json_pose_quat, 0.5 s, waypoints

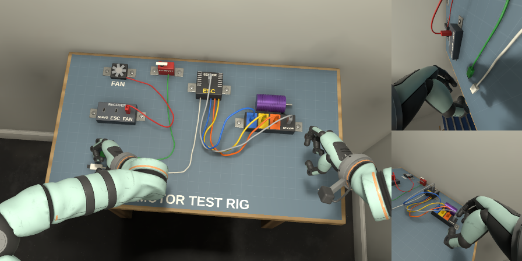R 568 -199 159, 4 40 -92, 100 4 6, 16, tips 14 19 91, 14 59 92, 5 36 62. L 564 250 42, -20 68 -70, -96 -28 0, 15, tips 14 -20 91, 14 -58 92, 5 -37 62. Base. Camera 343 9 979, 31 1 -95, 3 -100 -1
{"right": {"position": [0.568, -0.199, 0.159], "rotation": [0.126, -0.673, -0.711, -0.161], "gripper": 0.016, "thumb": [0.014, 0.019, 0.091], "index": [0.014, 0.059, 0.092], "middle": [0.005, 0.036, 0.062]}, "left": {"position": [0.564, 0.250, 0.042], "rotation": [0.229, -0.740, 0.552, 0.309], "gripper": 0.015, "thumb": [0.014, -0.020, 0.091], "index": [0.014, -0.058, 0.092], "middle": [0.005, -0.037, 0.062]}, "base": [0.000, 0.000, 0.000]}

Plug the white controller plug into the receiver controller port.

{"right": {"gripper": 0.017, "thumb": [0.015, 0.019, 0.091], "index": [0.013, 0.059, 0.092]}, "left": {"position": [0.563, 0.259, 0.003], "rotation": [0.226, -0.740, 0.554, 0.307]}}
